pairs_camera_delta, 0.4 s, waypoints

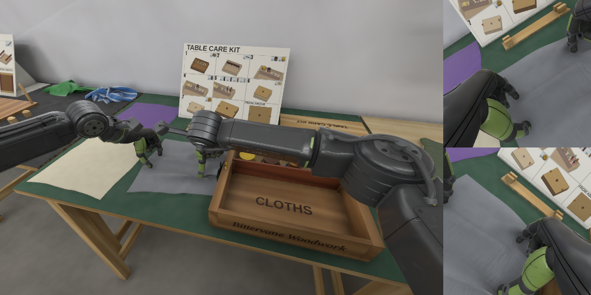R -53 47 584, -10 77 63, 12 -62 77, 55, tips 15 -6 123, 15 85 126, 6 43 73, -10 40 65, -21 39 59. L -211 34 596, 19 80 56, -29 59 -75, 26, tips 15 -18 124, 15 -76 125, 6 -44 75, -10 -40 66, -22 -39 59. Base. Camera 416, 0 -78 -62

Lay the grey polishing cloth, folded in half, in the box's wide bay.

R: position x=+1 y=+1 z=+3 rotation rx=+0.5 ry=+0.3 rz=-0.2 grip=-12 thumb thumb_x=+0 thumb_y=+9 thumb_z=+1 index index_x=-1 index_y=+16 index_z=-2 middle middle_x=+0 middle_y=+0 middle_z=+1 ring ring_x=+0 ring_y=+0 ring_z=+1 little little_x=+0 little_y=+0 little_z=+1 | L: position x=+0 y=+0 z=+1 rotation rx=-0.1 ry=+0.0 rz=+0.0 grip=+1 thumb thumb_x=-1 thumb_y=+1 thumb_z=+0 index index_x=+0 index_y=+0 index_z=+0 middle middle_x=+1 middle_y=+0 middle_z=+0 ring ring_x=+0 ring_y=+0 ring_z=-1 little little_x=+0 little_y=+0 little_z=-1 | base forward=-1 left=+0 turn_left=+0.0
